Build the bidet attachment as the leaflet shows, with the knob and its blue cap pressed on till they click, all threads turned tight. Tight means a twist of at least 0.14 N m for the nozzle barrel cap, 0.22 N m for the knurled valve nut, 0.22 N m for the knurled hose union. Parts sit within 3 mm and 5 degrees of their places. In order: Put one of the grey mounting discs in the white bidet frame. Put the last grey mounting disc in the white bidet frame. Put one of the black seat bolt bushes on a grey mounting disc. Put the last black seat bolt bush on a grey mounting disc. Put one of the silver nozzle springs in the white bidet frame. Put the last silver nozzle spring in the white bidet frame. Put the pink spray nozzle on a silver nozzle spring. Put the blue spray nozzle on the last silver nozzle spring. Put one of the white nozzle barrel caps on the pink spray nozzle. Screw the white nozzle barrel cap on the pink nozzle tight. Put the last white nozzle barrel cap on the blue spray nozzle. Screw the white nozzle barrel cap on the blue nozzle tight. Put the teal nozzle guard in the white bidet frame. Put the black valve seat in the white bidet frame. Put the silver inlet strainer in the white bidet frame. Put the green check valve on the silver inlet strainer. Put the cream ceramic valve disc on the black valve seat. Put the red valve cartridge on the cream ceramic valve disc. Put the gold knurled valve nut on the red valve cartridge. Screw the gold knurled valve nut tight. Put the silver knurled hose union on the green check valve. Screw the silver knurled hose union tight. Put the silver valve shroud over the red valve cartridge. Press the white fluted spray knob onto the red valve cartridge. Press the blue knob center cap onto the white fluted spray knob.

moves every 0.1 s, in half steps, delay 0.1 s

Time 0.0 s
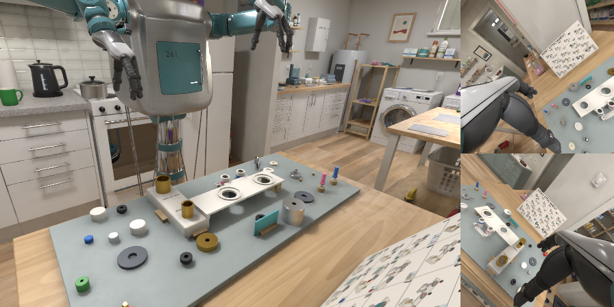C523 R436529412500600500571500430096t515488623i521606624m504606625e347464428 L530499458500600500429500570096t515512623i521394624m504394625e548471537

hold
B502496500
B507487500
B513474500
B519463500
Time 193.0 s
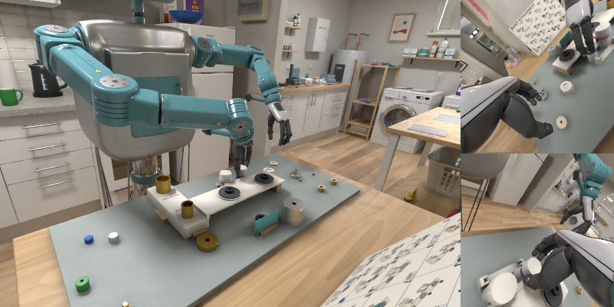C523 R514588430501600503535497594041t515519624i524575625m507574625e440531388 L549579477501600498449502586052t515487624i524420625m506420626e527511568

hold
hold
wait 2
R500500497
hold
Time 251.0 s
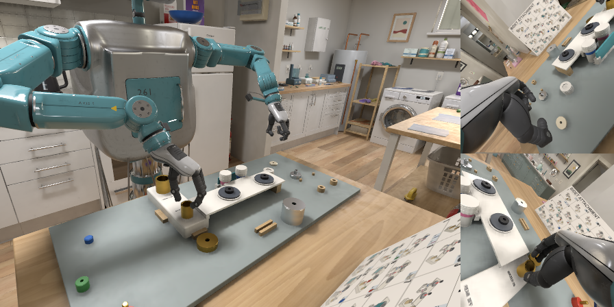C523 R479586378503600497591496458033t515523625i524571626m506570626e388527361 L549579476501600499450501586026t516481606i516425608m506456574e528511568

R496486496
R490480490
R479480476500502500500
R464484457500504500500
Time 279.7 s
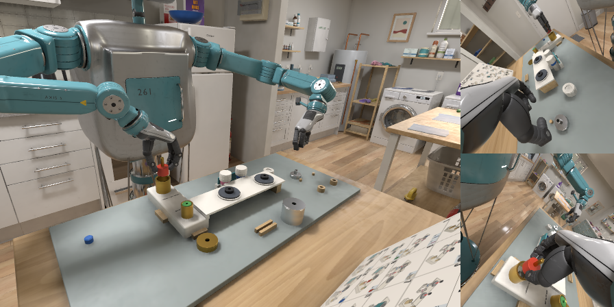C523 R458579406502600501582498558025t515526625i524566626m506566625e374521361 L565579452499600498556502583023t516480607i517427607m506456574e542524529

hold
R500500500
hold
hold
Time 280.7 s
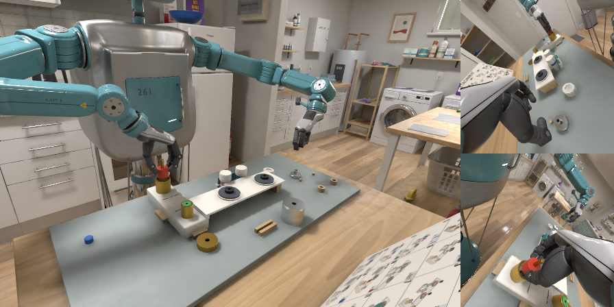C523 R458580406502600501582498558025t515526624i524565625m506566625e374522361 L565579452499600498556502583023t516480607i517427607m506456574e542524529

R500510500
R500508500
R500508500
R500510500
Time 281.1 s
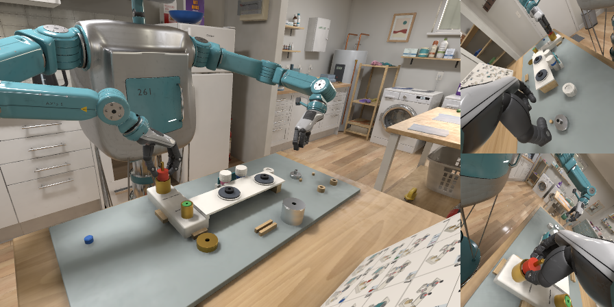C523 R458582406502600502582497558025t515526624i524565625m506566625e374523361 L565579452499600498556502583023t516480607i517427607m506456574e542524529

R500500500
hold
hold
hold
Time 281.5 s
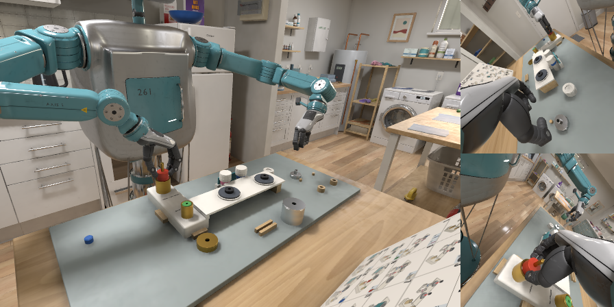C523 R458582406502600502582497558025t515526624i524565625m506566625e374523361 L565579452499600498556502583023t516480607i517427607m506456574e542524529

hold
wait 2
R499502499
R499504499
R500504500
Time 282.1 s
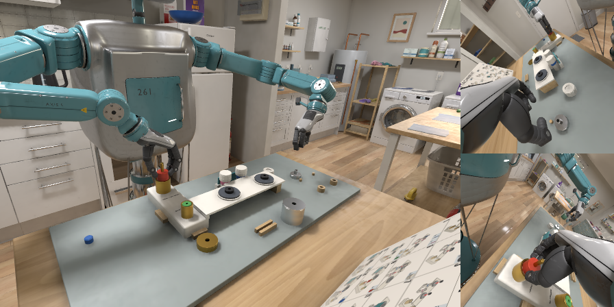C523 R457583406502600502582497558025t515526624i524565625m506566625e374523361 L565579452499600498556502583023t516480607i517427607m506456574e542524529

hold
R500502500
hold
hold
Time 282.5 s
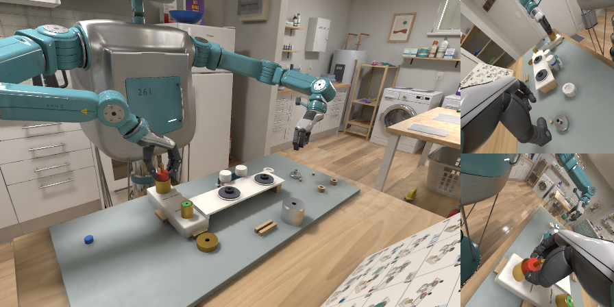C523 R458583406502600502582497558025t515526624i524565625m506566625e374523361 L565579452499600498556502583023t516480607i517427607m506456574e542524529

R500502500
R500504500
R500506500
R500506500
hold
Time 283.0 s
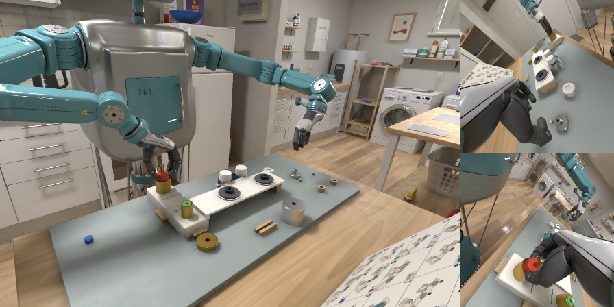C523 R457584406502600501582497558025t515526624i524565625m506566625e374524361 L565579452499600498556502583023t516480607i517427607m506456574e542524529

hold
Rt500512497m500495498
Rt500506499i500497499m500498499
Rt500499500i500501500m500501500
hold
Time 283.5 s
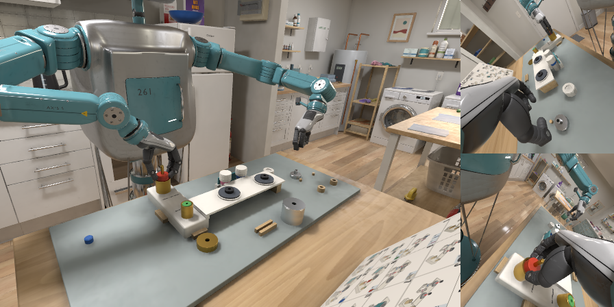C523 R457584406502600501582497558025t514525625i524566625m506566625e374524361 L565579452499600498556502583023t516480607i517427607m506456574e542524529

Rt500498500i500502500m500502500
Rt500498500i500502500m500502500
Rt500497500i500503500m500504500
Rt500492500i500509500m500509500
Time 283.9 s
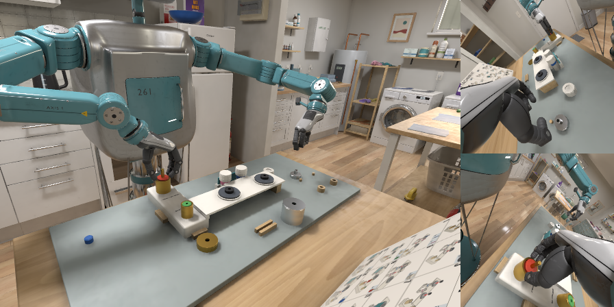C523 R458584406502600501582497558030t514523625i524568625m506568625e374524361 L565579452499600498556502583023t516480607i517427607m506456574e542524529

Rt501488500i500514500m500513500
Rt501487500i500515500m500514500
hold
Rt500496500
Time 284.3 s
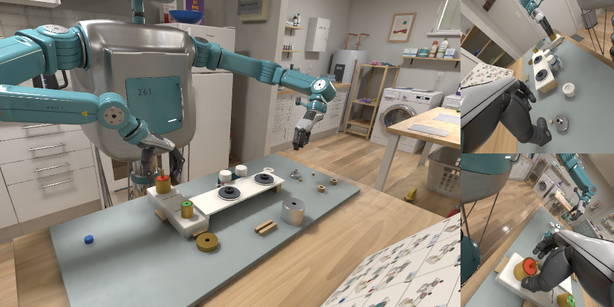C523 R458584406502600501582497558057t515511625i524583626m506583626e374524361 L565579452499600498556502583023t516480607i517427607m506456574e542524529

hold
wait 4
R500498500
R500494500
R500486500
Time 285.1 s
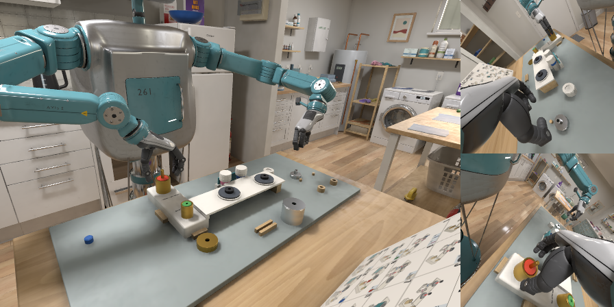C523 R458584406502600502582497558062t515508625i524585626m506585625e374524361 L565579452499600498556502583023t516480607i517427607m506456574e542524529

R500474500
R506462492500502500500
R516454482500504500500
R530464462500506500500
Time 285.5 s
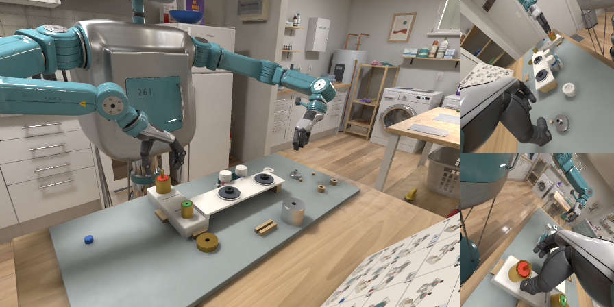C523 R458577405502600501582497557062t515508625i524585626m506585625e373522361 L565579452499600498556502583023t516480607i517427607m506456574e542524529

R549484441500510500500
R559500429500512500500
R563508425500510500500
R562516426500510500500e544506499
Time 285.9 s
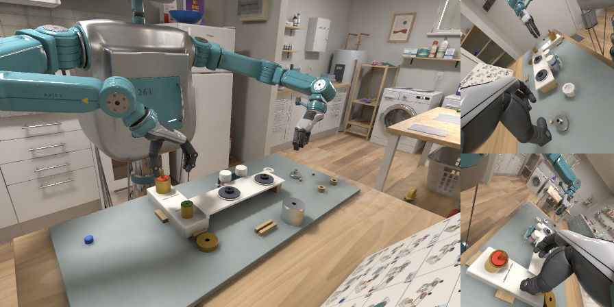C523 R467574394502600502586497552062t515508625i524585626m506585625e378520360 L565579452499600498556502583023t516480607i517427607m506456574e542524529

R561522427500512500500e548504501
R559526429497512500500
R558534430497512500500
R555544433499512499500
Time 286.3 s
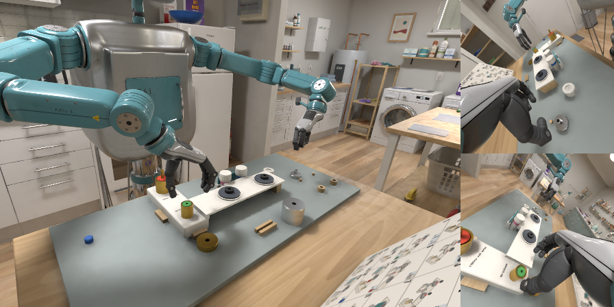C523 R482579376501600501590498544062t515508625i524585626m506585625e389522360 L565579452499600498556502583023t516480607i517427607m506456574e542523529

R550554437499512499500
R539558451497510500500
R524556471497508500500
R512544486499506499500
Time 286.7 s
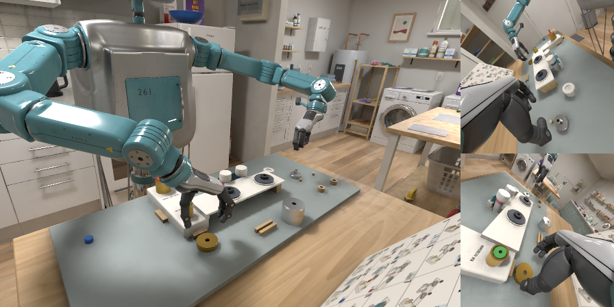C523 R491589365501600502593498537062t515508625i524585626m506585625e400528363 L565579452499600498556502583023t516480607i517427607m506456574e542524529

R504530496
R501516499
hold
hold
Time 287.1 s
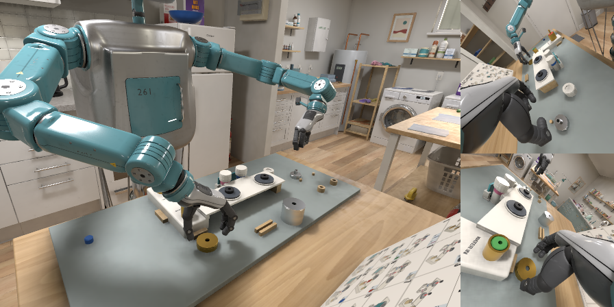C523 R493596363502600501594498535062t515508625i524585626m506585625e402532365 L565579452499600498556502583023t516480607i517427607m506456574e542524529

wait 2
R500508500
R500516500
R500520500
R500516500
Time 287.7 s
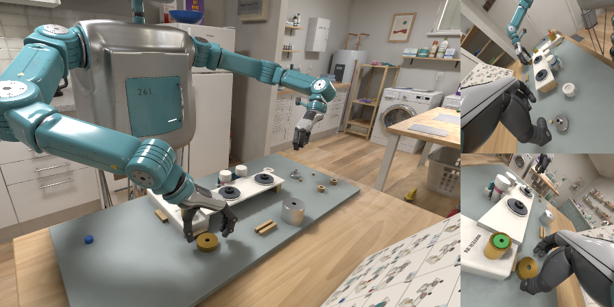C523 R493598363502600501594498535062t515508625i524585626m506585625e403533365 L565579452499600498556502583023t516480607i517427607m506456574e542524529

R499516501
R500514500
R500510500
R500504500
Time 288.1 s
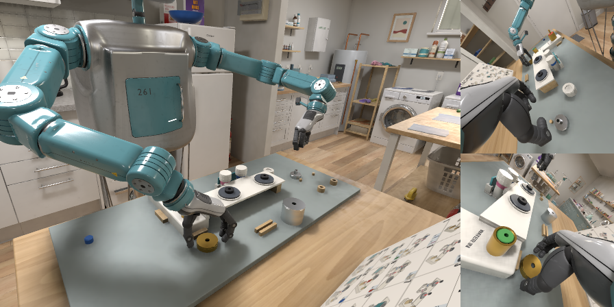C523 R493601363502600501594498535062t515508625i524585626m506585625e403535366 L565579452499600498556502583023t516480607i517427607m506456574e542524529

R500502500
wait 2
Rt500503500i500497500m500497500
Rt500505500i500495500m500495500
Rm500495500
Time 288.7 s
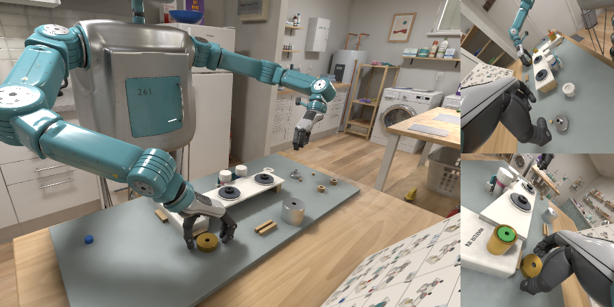C523 R493602363502600501594498535062t515508625i524585626m506585625e403535366 L565579452499600498556502583023t516480607i517427607m506456574e542524529

Rt500504500i500495500m500495500
Rt500504500i500495500m500495500
Rt500504500i500495500m500495500
Rt500504500i500495500m500495500
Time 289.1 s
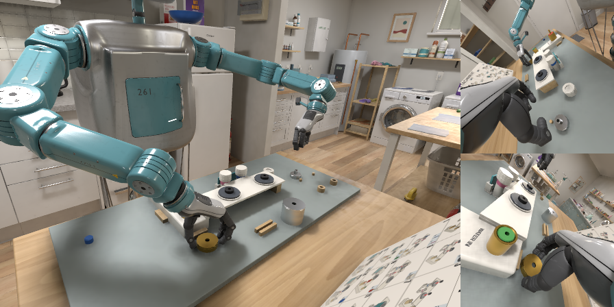C523 R493602363502600501594498535051t515513625i524579626m506579626e403535366 L565579452499600498556502583023t516480607i517427607m506456574e542524529

Rt500499500i500495500m500495500
Rt500502499i500499499m500499499
Rt500507499i499498499m500498499
Rt501513498i499497499m500497498
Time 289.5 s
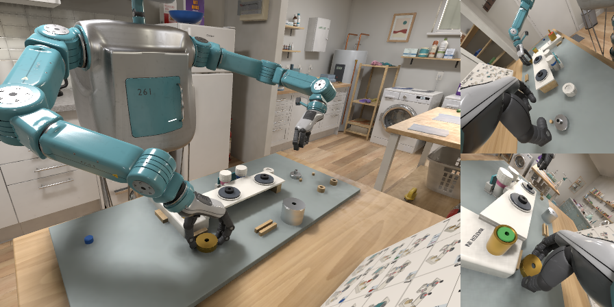C523 R493602363502600501594498535046t515513625i524575626m506574626e403535366 L565579452499600498556502583023t516480607i517427607m506456574e542524529

Rm500496499
R500498500i500494500m500495499e501490496
R500486500e500486494
R500472500500496500500m500494499
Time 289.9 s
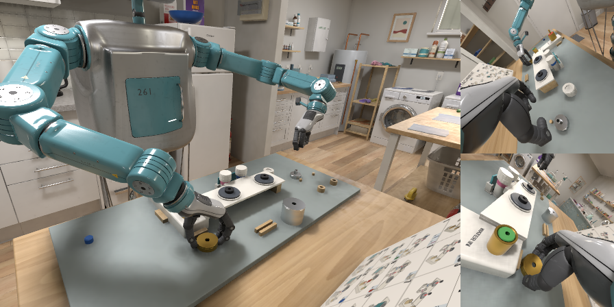C523 R493602363502600501594498535044t515517624i524576625m506575625e403534366 L565579452499600498556502583023t516480607i517427607m506456574e542524529

R496454507500488500500i499494499
R488438514500480500500
R477428528500474500500
R465426542501470501500
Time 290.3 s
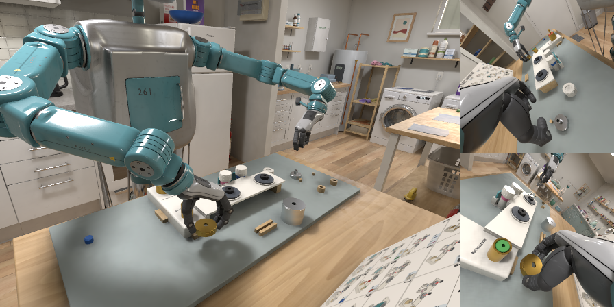C523 R492593365502600501591498542044t515516624i524575626m506575625e402530364 L565579452499600498556502583023t516480607i517427607m506456574e542523529

R455432554501468501500e468468484
R448442561500468500500e463470485
R444454568501468501500e462478490
R441462571501466501500e466486494
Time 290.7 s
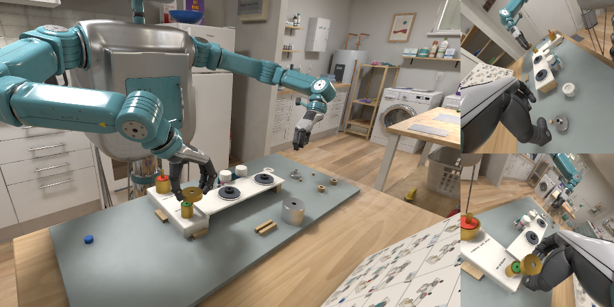C523 R481577377502600501577498564044t515516624i524575625m506575625e394523361 L565579452499600498556502583023t516480607i517427607m506456574e542524529

R438470574501466501500e468488495
R439476575501468501500
R438484577501468501500
R438492574501468501500
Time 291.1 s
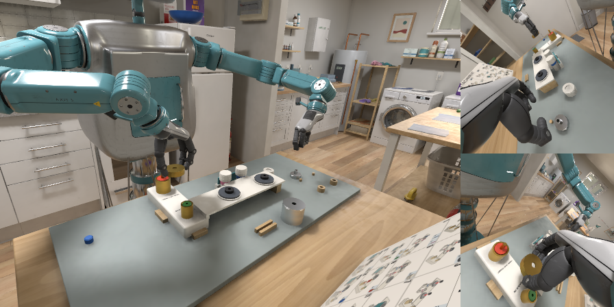C523 R468571393501600501559499581044t515516624i524575625m506575625e387521360 L565579452499600498556502583023t516480607i517427607m506456574e542524529

R448504561501472501500
R462514548501480501500
R478518527501488501500
R493516510
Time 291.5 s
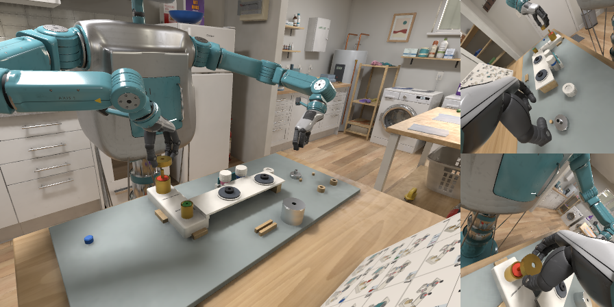C523 R458572406501600501543499590044t515516624i524575625m506575625e383522360 L565579452499600498556502583023t516480607i517427607m506456574e542524529

R499510501
hold
hold
hold
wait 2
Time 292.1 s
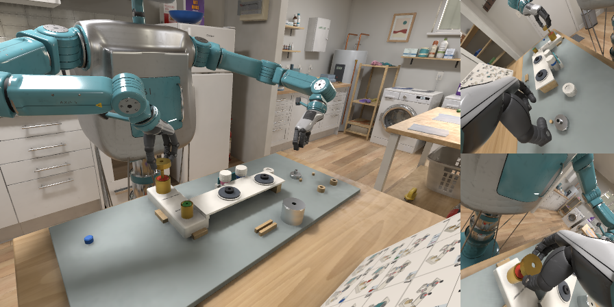C523 R458574406500600502542498591044t515516624i524575625m506575625e383523360 L565579452499600498556502583023t516480607i517427607m506456574e542524529

hold
R501500501
R500502503
R500506503
R501510501
R500510500t499511499m500495499e503498500
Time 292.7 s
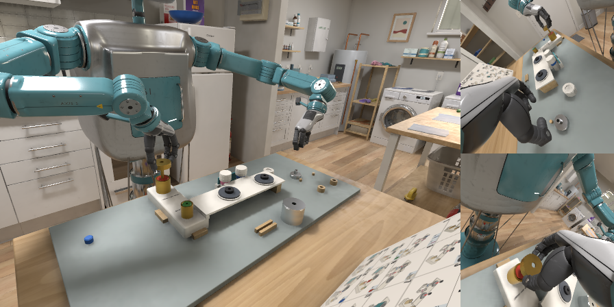C523 R458575406500600502542498591044t515516624i524575625m506575625e383523360 L565579452499600498556502583023t516480607i517427607m506456574e542524529

R500510500
R500510500
R500512500
R500510500
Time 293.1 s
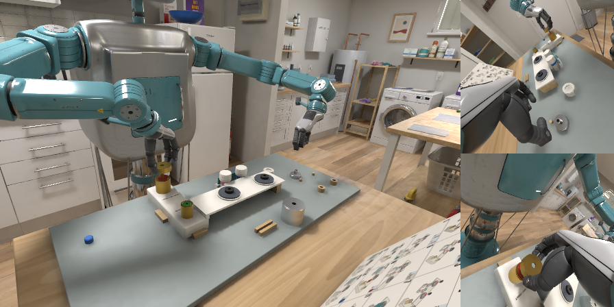C523 R458578406500600502542498591044t514516624i524575625m506575625e383524360 L565579452499600498556502583023t516480607i517427607m506456574e542524529

R500508500
R500508500
R500508500t502511499
R500510500
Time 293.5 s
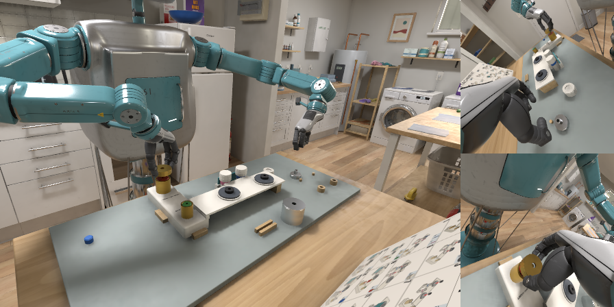C523 R458580406500600502542498591044t514516624i524575625m506575625e383525361 L565579452499600498556502583023t516480607i517427607m506456574e542524529

R500510500
R500510500
R500510500
R500510500
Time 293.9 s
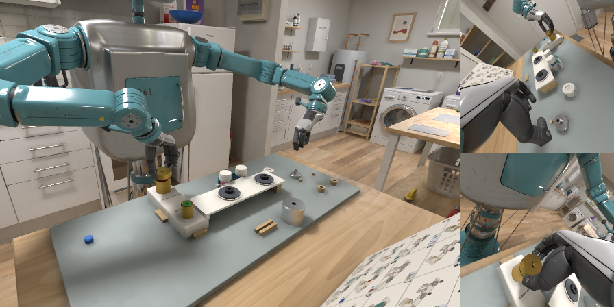C523 R458582406500600502542498591044t515516625i524575625m506575625e383526361 L565579452499600498556502583023t516480607i517427607m506456574e542524529

R500510500
R500506500
R500504500
hold
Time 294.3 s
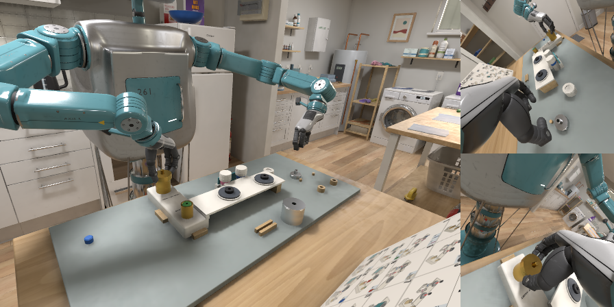C523 R458584406500600502542498591044t515516625i524575625m506575625e383527361 L565579452499600498556502583023t516480607i517427607m506456574e542524529

R500502500
R500502500
R500502500
hold
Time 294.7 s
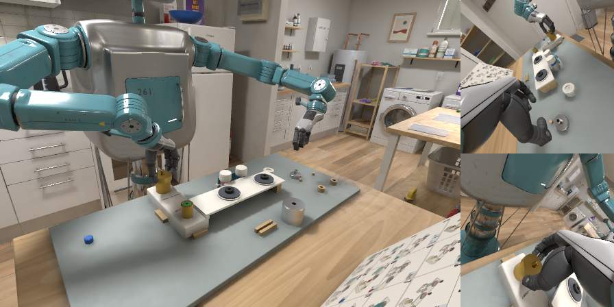C523 R458585406500600502542498591044t515516625i524575625m506574625e383527361 L565579452499600498556502583023t516480607i517427607m506456574e542524529

hold
hold
R500502500
hold
R500502500
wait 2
R500502500500514500500
R500502500500530500500
R500504500500552500500
